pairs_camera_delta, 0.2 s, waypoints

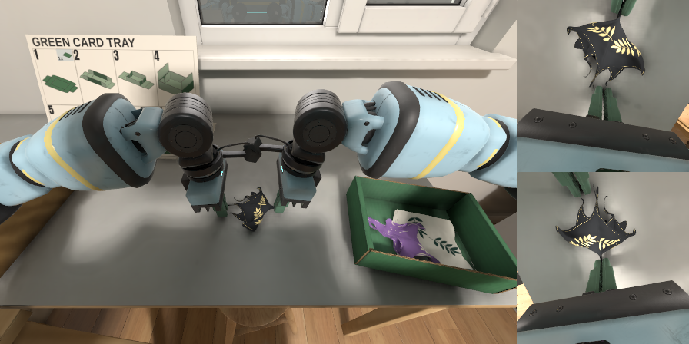R 46 73 423, -19 70 69, 0 -70 71, 2. L -78 80 423, 10 70 70, 1 71 -71, 5. Base. Head 0 46. Camera 1153, 0 -70 -72

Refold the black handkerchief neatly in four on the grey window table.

R: position x=+0 y=+0 z=+0 grip=-2 | L: position x=+0 y=-2 z=-2 rotation rx=+0.1 ry=+0.0 rz=+0.0 grip=+3 | base forward=+0 left=+0 turn_left=+0.0
